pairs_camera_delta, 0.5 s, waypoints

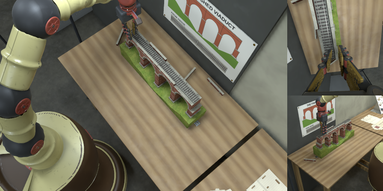R -55 -283 1244, 3 38 92, -84 51 -18, 19. Base. Camera 1298, -3 -38 -93

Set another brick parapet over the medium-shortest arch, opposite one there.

position x=-31 y=-52 z=+30 rotation rx=+0.8 ry=+7.4 rz=+18.7 grip=+3 | base forward=+0 left=+0 turn_left=+0.0
